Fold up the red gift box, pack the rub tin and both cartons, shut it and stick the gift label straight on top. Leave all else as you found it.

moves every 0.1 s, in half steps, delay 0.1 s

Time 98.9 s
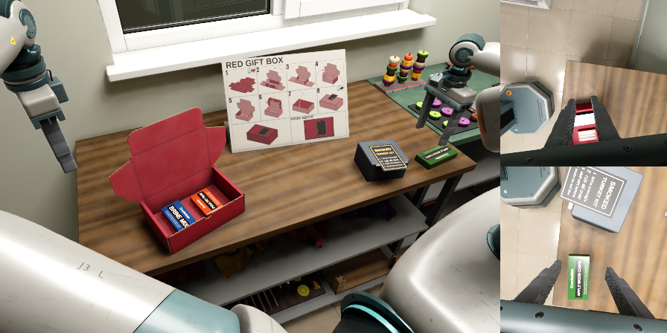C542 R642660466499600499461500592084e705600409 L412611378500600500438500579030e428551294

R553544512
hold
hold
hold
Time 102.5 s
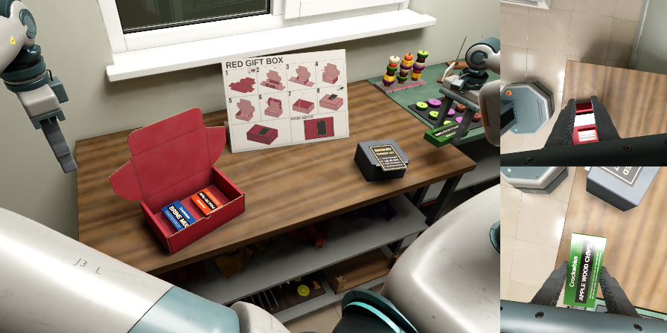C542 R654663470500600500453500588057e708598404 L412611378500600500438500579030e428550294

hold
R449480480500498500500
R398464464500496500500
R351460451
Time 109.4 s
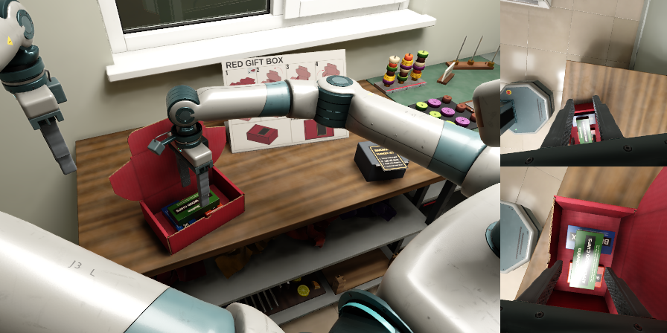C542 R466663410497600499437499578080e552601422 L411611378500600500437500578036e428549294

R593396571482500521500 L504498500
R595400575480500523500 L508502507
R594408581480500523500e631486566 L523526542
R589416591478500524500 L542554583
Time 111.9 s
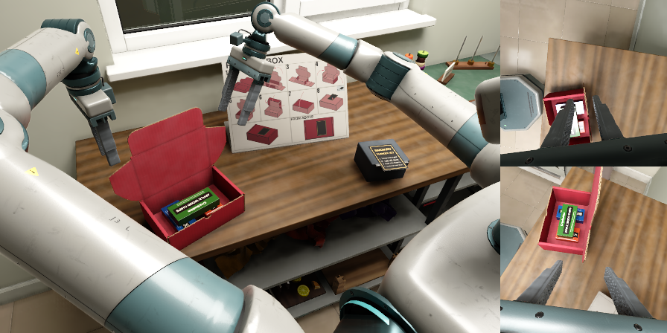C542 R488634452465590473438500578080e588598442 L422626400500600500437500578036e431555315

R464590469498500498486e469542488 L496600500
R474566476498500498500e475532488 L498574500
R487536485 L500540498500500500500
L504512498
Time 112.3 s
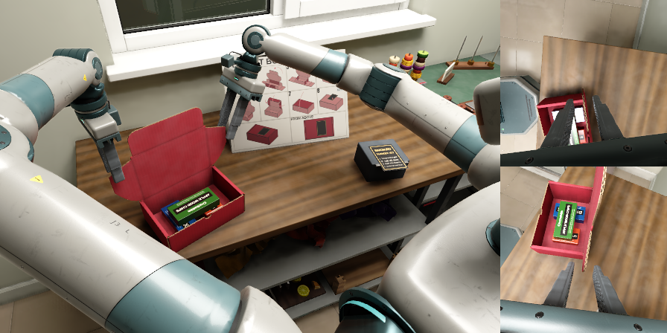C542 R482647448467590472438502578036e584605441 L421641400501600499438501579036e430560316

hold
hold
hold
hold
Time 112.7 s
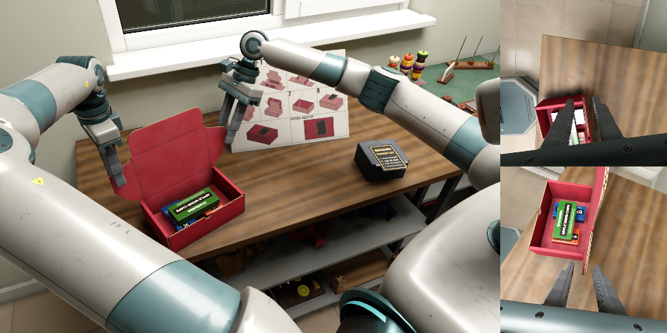C542 R482649448467590471438502578036e584606441 L422643400501600499438501578036e429561316

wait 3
R504498500
L502498500
R506498500
hold
hold
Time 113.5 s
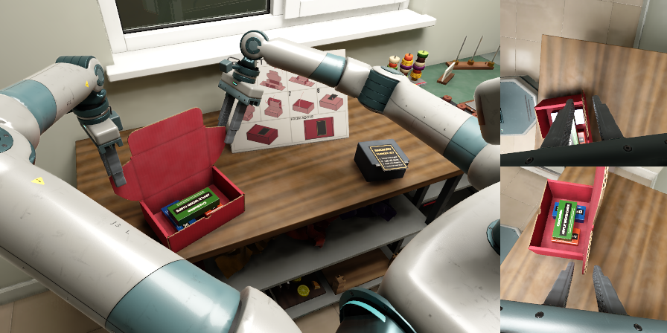C542 R482649448467590471438502578036e584606441 L422643400501600499438501578036e429561317

hold
hold
R502498498500500500464 L504496498500500500464
hold
hold
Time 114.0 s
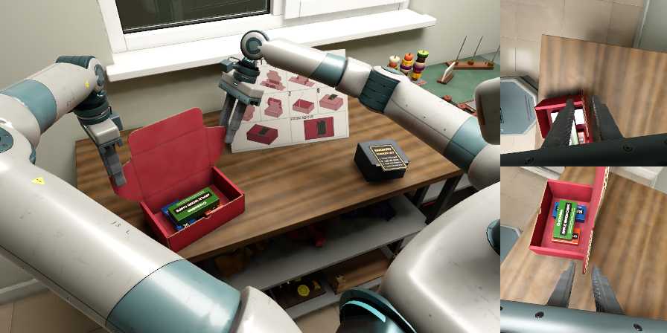C542 R482649448467590471438502578015e584606441 L422643400501600499438501578021e429561317

hold
hold
L502498500
R505498492500512500500 L506498496500488500500
R511498485502532502500 L513498489502468502500
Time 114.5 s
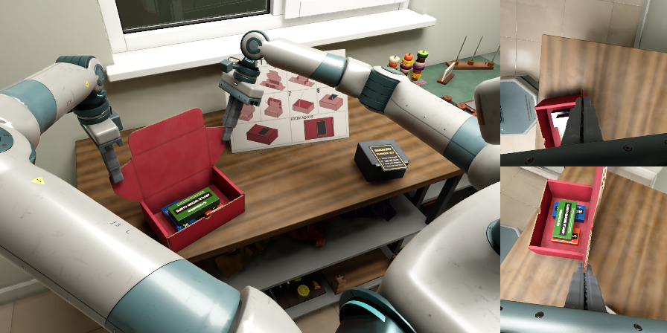C542 R482649448466590472438502578002e584606441 L422643400501600499438502578002e429561317

R516498475504552502500 L519498483504448504500
R518498467504564504500 L526498480506436504500e492498477
R517498463504568504500 L528498480504432502500e492502479
R513498463502568504500 L529498482504428502500e493502483
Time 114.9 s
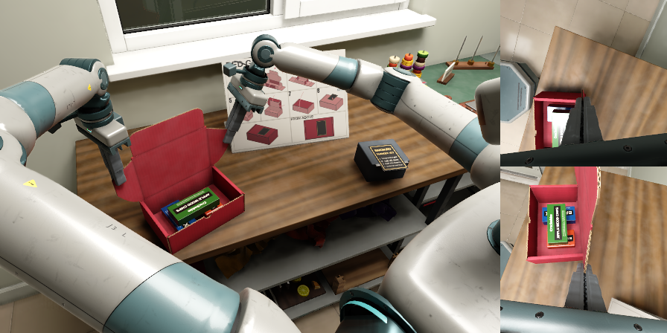C542 R484649445460590481456499590002e592608443 L424643398499600500423499564002e429560314

R509498463502570504500 L529498484504428500500e499492488
R507500462502570504500 L531500486506428500500
R505500460502570506500 L533500488506428500500e499494490
R503502460504570506500 L535500489508428503500e495502488
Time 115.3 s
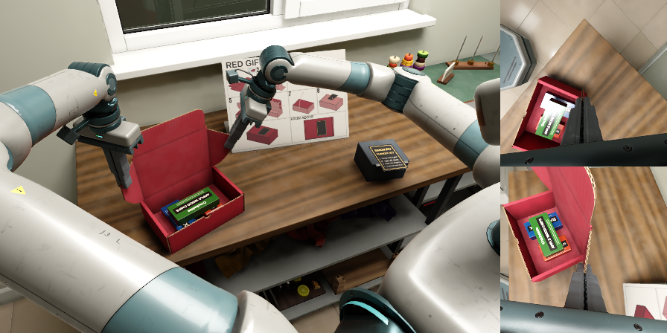C542 R485649440454589499493497600002e599608445 L428643396498600502405497531002e428558310

R499502460503568508500 L535502491510428503500e495504488
R495504462505568510500e461502491 L535502493512430503500e497496488
R495506462505568512500e451506486 L535504495516430503500
R493506461507568517500 L536506495518432503500e495500486
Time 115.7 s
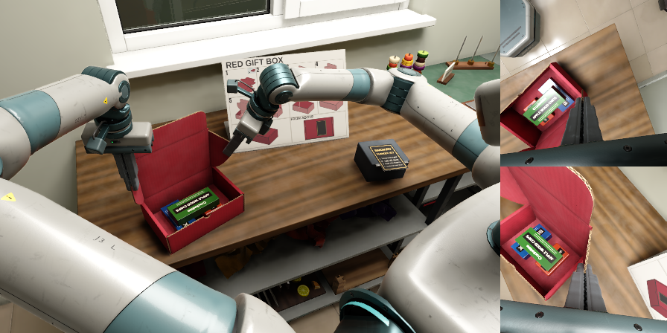C542 R485650434454586521535496594002e597609444 L433644394494600507401495488002e427558307

R493512461508566521500 L536510495524432504500e490508479
R493514463512564525500 L539512493528436506500
R495520464516558529500 L537518489535440511500
R499526466521550536500 L539524485541448515500e486516471
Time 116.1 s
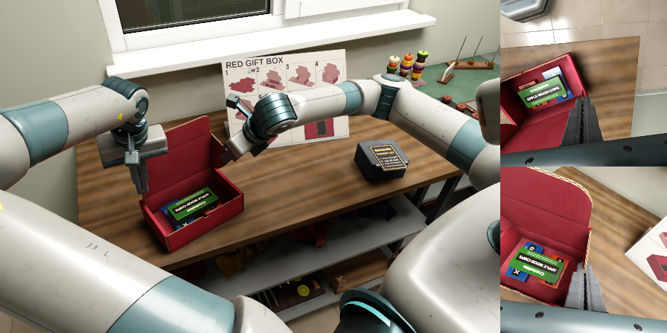C542 R484652428456579543566496575002e588611441 L439646394487598516411496454002e426557304

R504532468529538540500 L536532479547460522500e478536468
R512540473539524543500 L534542472552476528500
R514546477545512543500 L530548470554488534500e469576480
R515548481549504544500 L526554472553496538500e465608491
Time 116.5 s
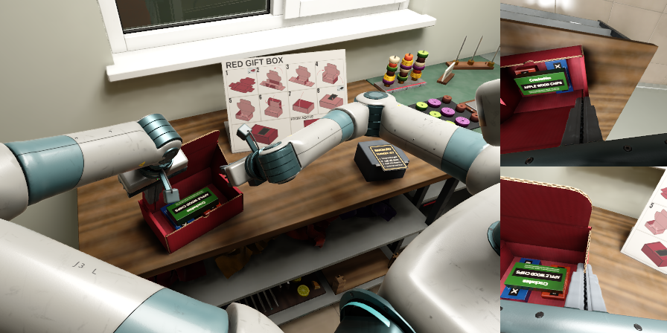C542 R484657423451559564579501561002e581621437 L443651390471588536422500437002e423561298

R515542485543502537500 L524546478546498533500e466618499
R511528491528502524500 L517530485531498520500
hold
R504502496504500504500
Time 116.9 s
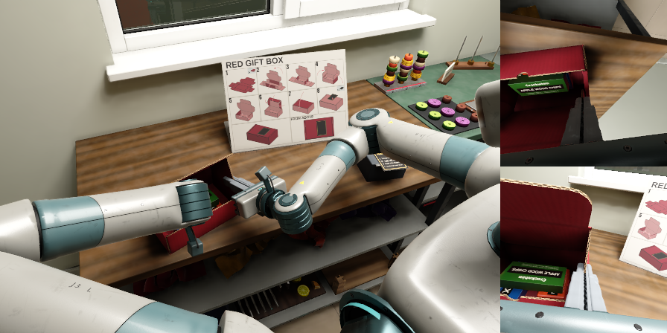C542 R485663421443535574580502560002e581632434 L446657387457572555423502436002e419577297

L504500498500500500500
R504500498
hold
L502498498500500500518
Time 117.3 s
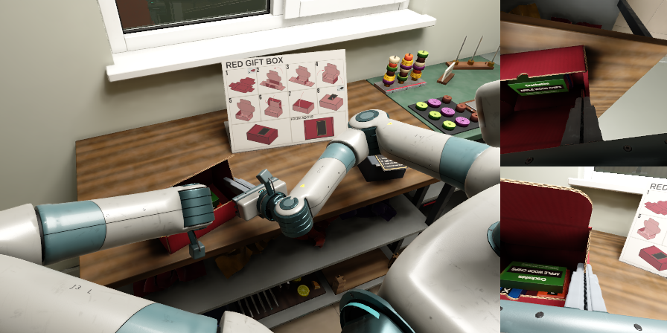C542 R486664421442533575580502560002e580633433 L447658387456570556423502436002e418578297

L504496494
L510492479492500495500
L514482447481504489500
L500474422469506482500
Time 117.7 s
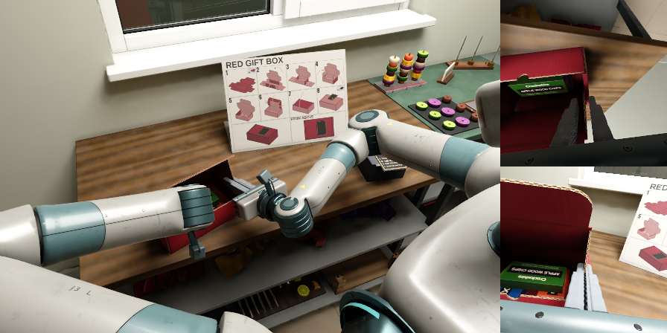C542 R486664421442533575580502560002e580633433 L447658385457572555423502436020e418578296

L465466407464504477500e495452375
L444466418468502478500
L446474440477498484500
L457484459486494493500
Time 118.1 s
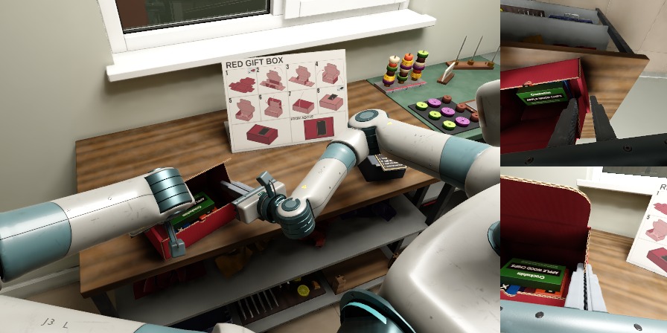C542 R484664417438533571576503565002e580632433 L446654376467583545420501440024e417572282

hold
R533506543502516500500
L470494476
L470494474493486508504
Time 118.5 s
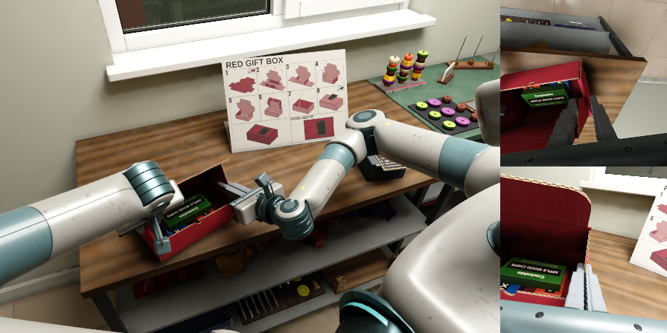C542 R482663416437533570575503566002e579632433 L444653374474586543418504443026e417572276

hold
L470494476493486510490
hold
L468496476495486510497
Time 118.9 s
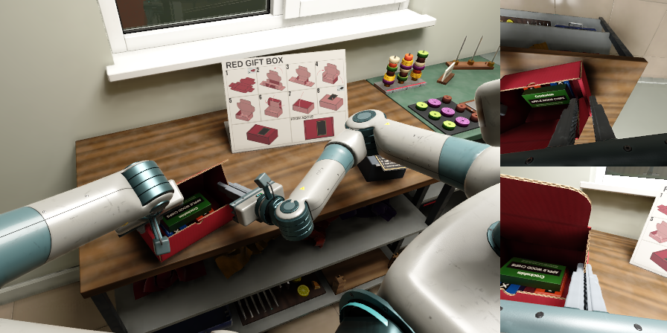C542 R482663416437532570575503566002e578632433 L444653374475587543418504443023e417572275

L479496484
L494496496
L508494507
L519494513e511474569
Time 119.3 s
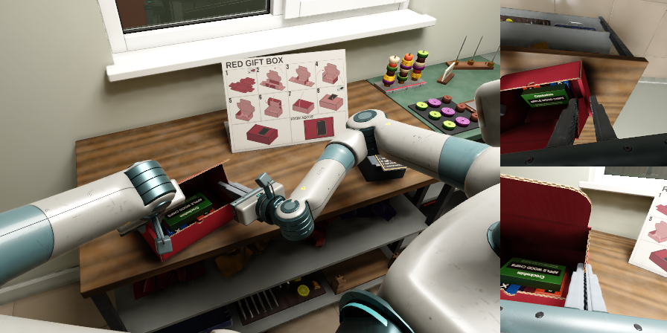C542 R483663416437532571576503565002e579632433 L445653374474587543418504442025e417572277

L527494520
L533492520
L535486511501494508500
L536482499507496509500
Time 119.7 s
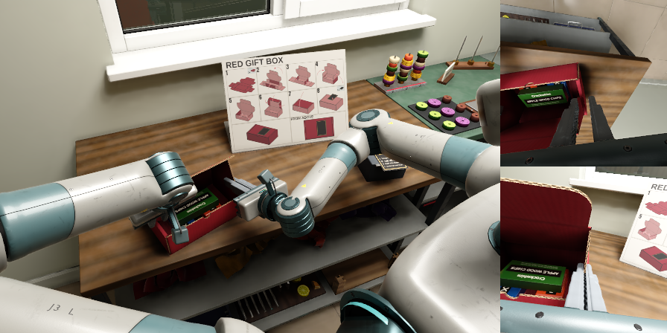C542 R486664421442533575579502561002e581632434 L449652378470587540421501439020e419569286

L529486492507498509500
L517490491
hold
L504496498
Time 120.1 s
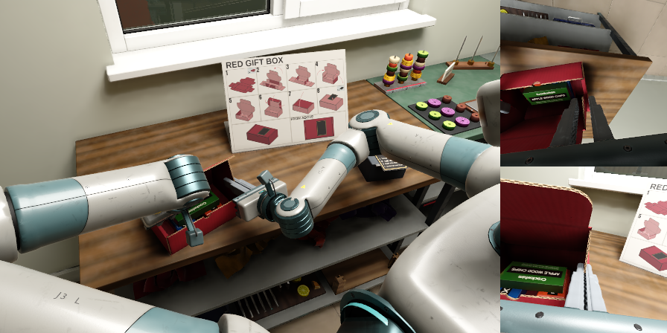C542 R486664421442533575579502561002e581633433 L453650377466584543422500438020e420567290

hold
hold
L479496480500500500540
L457496463500500500540e489514427
L436494447500500500540e486520393
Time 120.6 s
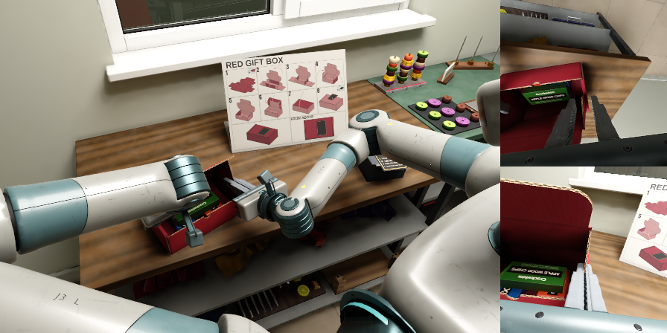C542 R486664421442533575580502561002e581633433 L452650376466584543421500438044e420567290

L432490445498504502521
L446472466490524505500
L465450491481548511500
L479432512473566514500
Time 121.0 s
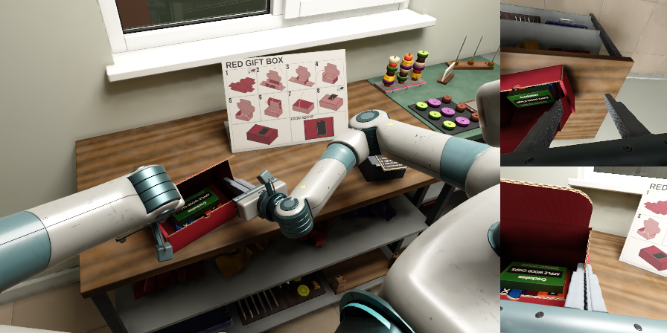C542 R486664421442533575580503560002e581633433 L442649369467584543420499440080e418570273

L486424523469576516500e515452487
L488422523467580516500e518446501
L492422525467582516500e517448515
L511430539467582516500e519446548
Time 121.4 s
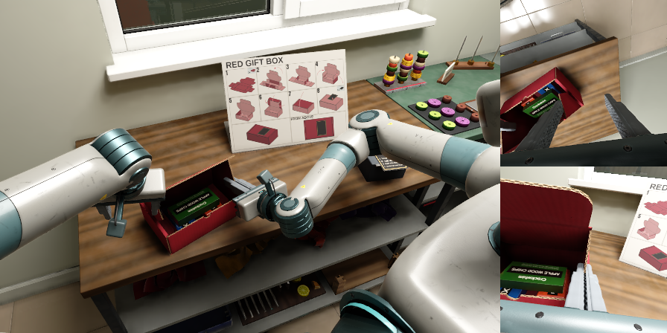C542 R486664421442533575580502560002e581633433 L439637372477589539403484480080e420564269

L536438557467582518500
L564452577467582518500
L585460593467580518500
L597466602467580516500e548444662
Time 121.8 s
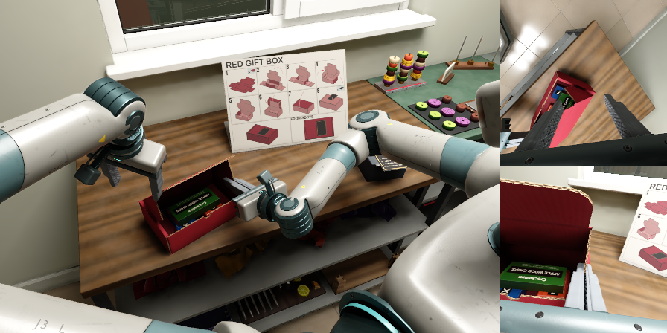C542 R486664421442533575580502560002e581633433 L443628380485594531407476526080e423555278

L601472604469580516500e558452667
L593494597471574514500
L582520582475564512500
L560544551483544509500
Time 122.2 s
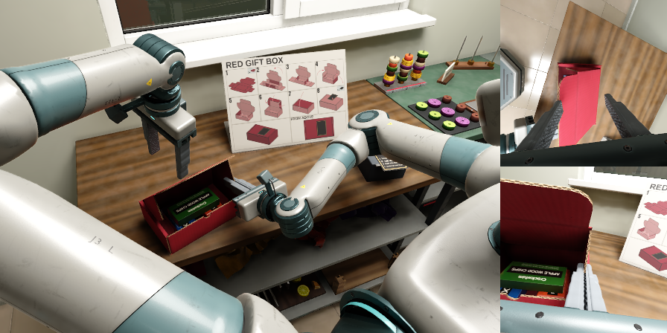C542 R486664421442533575580502560002e580633433 L456625394487597521425477562080e431547303

L539554519
L524556496
L517560487
L513564491
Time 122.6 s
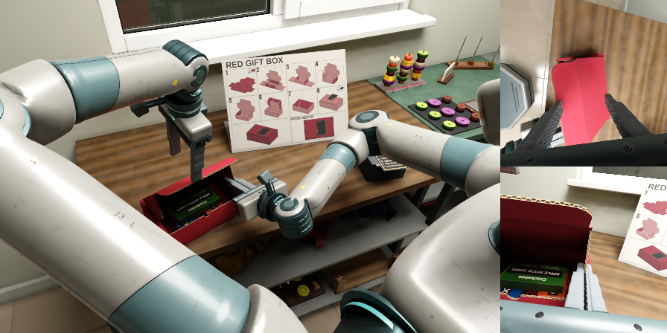C542 R486664422443532576580503560002e580633433 L464633399487598515440480577080e435549315

L506568496e493526514
L498566506
L491562513
L484558521
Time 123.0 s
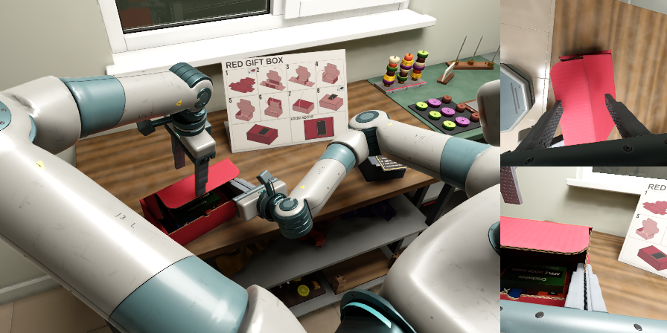C542 R486664422443532576580502560002e580633433 L466642399488598515440481577080e434553317

L478550526
L482534521
L491514509
L507478490
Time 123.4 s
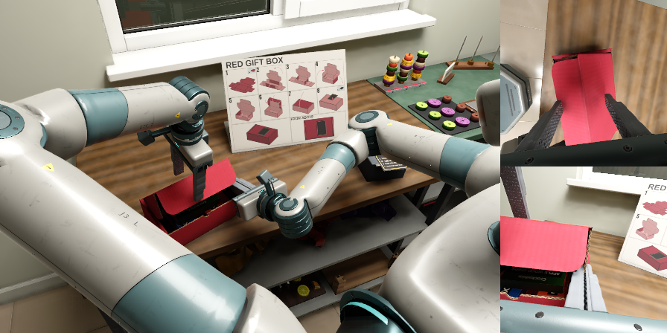C542 R486664422443532576580502560002e580633433 L463650402488598515440480577080e433557320

L520450475
L520448473
hold
hold
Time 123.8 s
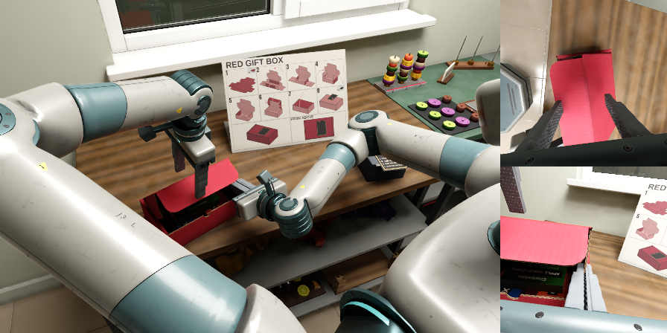C542 R486664421443532576580502560002e580633433 L465644399487598516440479577080e433555318

hold
hold
R504496494500498500518
R511492485
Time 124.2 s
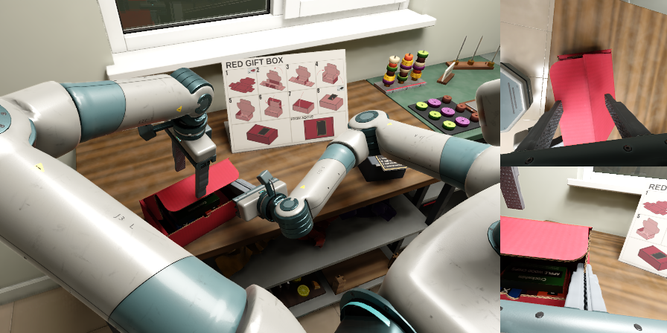C542 R486664421443532575580502560002e580633433 L466643399487598516439479577080e433554317

R535478457e492500495
R561466436496500500500e490500495
R581464462481500489500e527484518
R588472509462498475500e577464542
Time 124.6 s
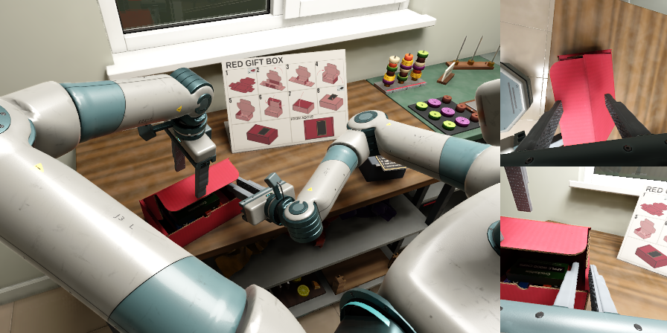C542 R491661415442533574579503561020e580633433 L465643399487598516439479576080e433554317

R577482548449496464500e610446558
R556492560441494459500e608438554
R524498552437494457500
R495502544435494457500
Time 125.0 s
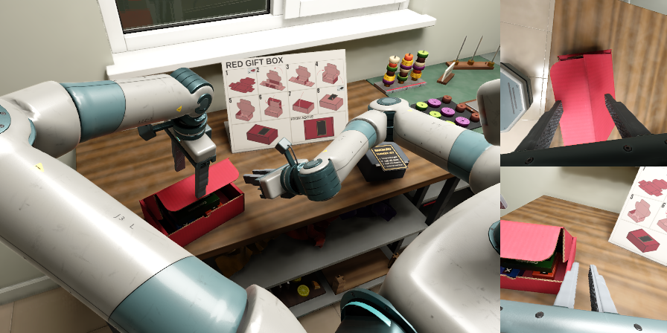C542 R502659421449561561579504561020e592627440 L466643398487598516439479577080e433554317

R477504536435492457500
R470506532435492459500
R468504532435492459500
R466502530435494459500
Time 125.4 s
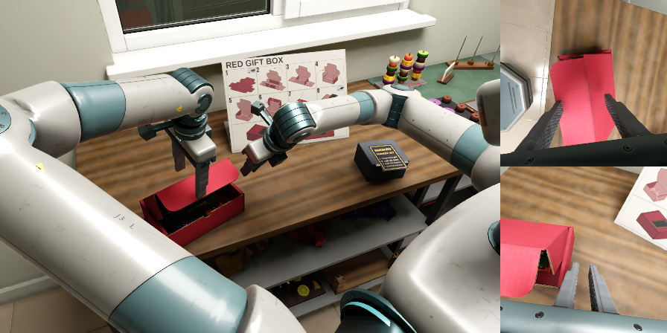C542 R499660427465588534578507562020e596619443 L466643399487598516439479577080e433554317

R464502527437494459500
R462506523441494461500
R457534511456494473500
R454564499473496484500e432516469 L500500500
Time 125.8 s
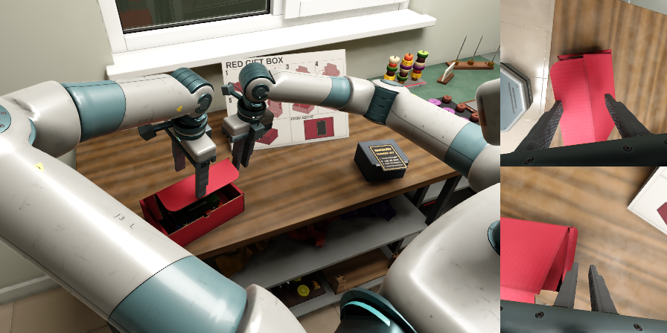C542 R493661432486599501578511562020e587614441 L466643399487598516439479577080e433554317

R464564493e456524477 L498518504
R478544494 L495542510
L491560517e498532528
L486568523
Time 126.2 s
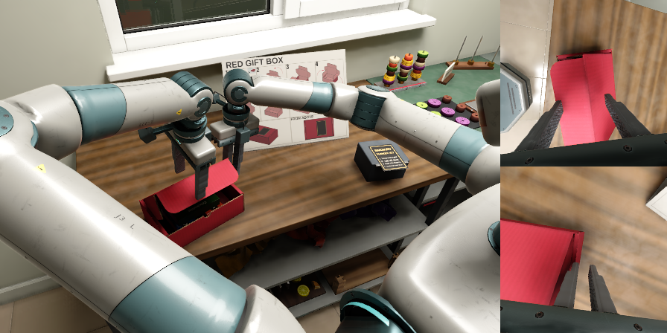C542 R488669431491599492578512562019e578616437 L465646399487598516439479577080e433555317

R498510500 L480562529
L478554528
L484548521
L493546510
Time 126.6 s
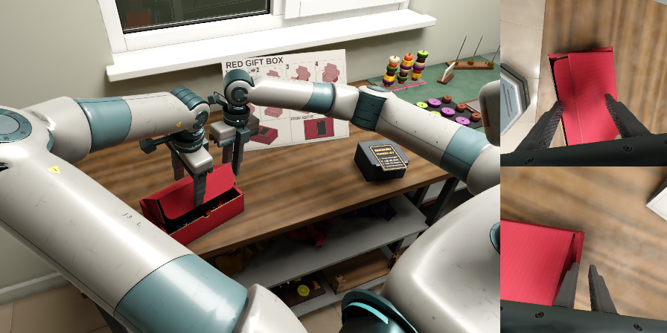C542 R487669431490599492577513562020e578616437 L462656403487598516439480577080e432560322

L502542498
L507536492500500500500
L507528490494500496500
L507528488485500489500
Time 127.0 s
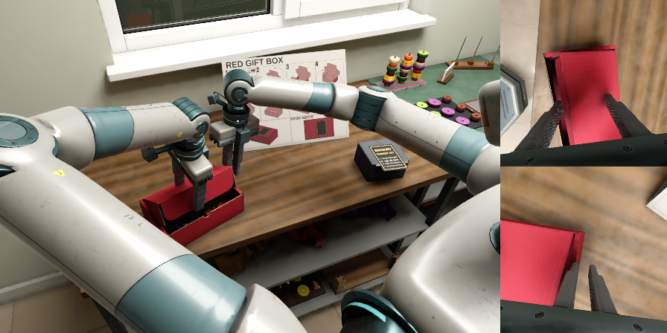C542 R487669431490599492577513562020e578616437 L462661404487598517439479576081e432564323

L505522492
L502516496489500491500
hold
hold
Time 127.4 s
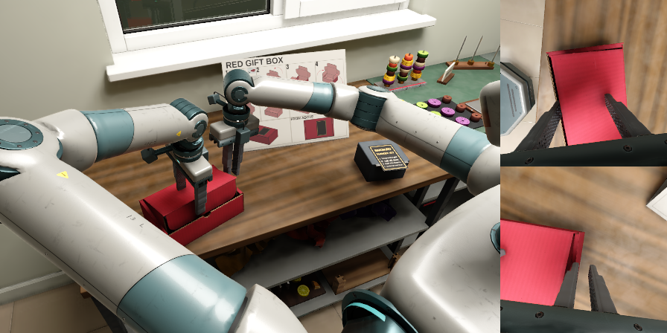C542 R487669431490599492577513562020e578616437 L463663403490599512439485578080e432566325

hold
L507510490489500491500
L513514483481500485500
L518518475474500478500
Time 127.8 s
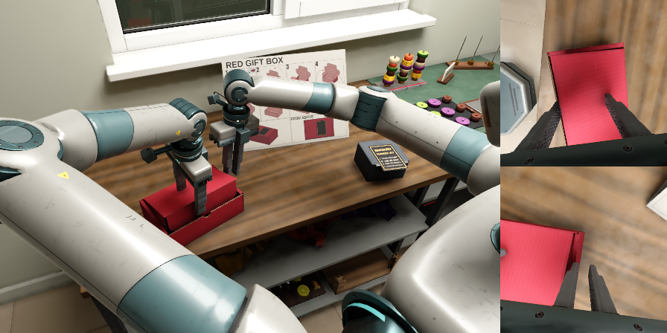C542 R487669431490599492577513562020e578616437 L463664402492599509439488578081e432567325

L520520473470500476500e504530524
L518524477475500480500
L513524483
L509518491
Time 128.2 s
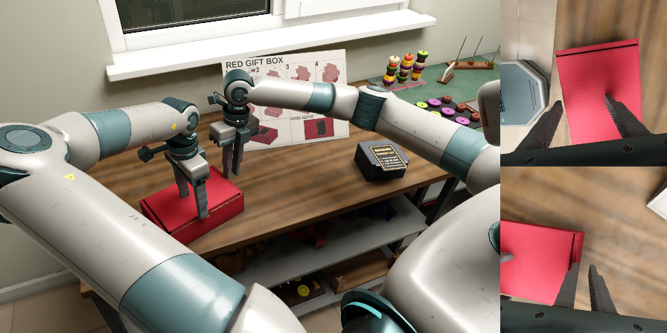C542 R487669431490599492577513562020e578616437 L465666400501600498438502578080e432570328

hold
L505508492
hold
R500510500
